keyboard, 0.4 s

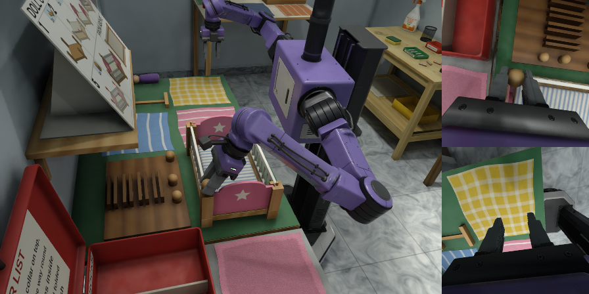R -8 632 1410, 0 100 0, 98 0 21, 43. L -1 634 615, -46 88 -10, -20 0 98, 28. Base. Camera 793, 3 63 77, 100 -5 0

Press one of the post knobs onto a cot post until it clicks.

L> f2 x28
